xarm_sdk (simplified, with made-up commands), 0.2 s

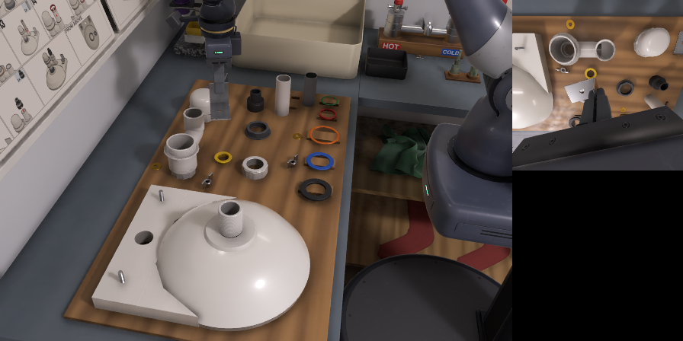R 617 -8 948, 0 -1 -100, 31 -95 1, 2. Base. Camera 365 864 1494, 15 -75 -65, -98 -21 2
arm.set_servo_cartesian([617.1, -7.5, 947.9, 179.7, 0.1, 17.8])
arm.set_gripper_position(17)
base.move(0.0, 0.0, 0.0)

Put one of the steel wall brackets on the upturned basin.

arm.set_servo_cartesian([637.6, 39.4, 940.8, 179.7, -0.1, 34.3])
arm.set_gripper_position(0)
base.move(-0.2, 0.0, 0.0)
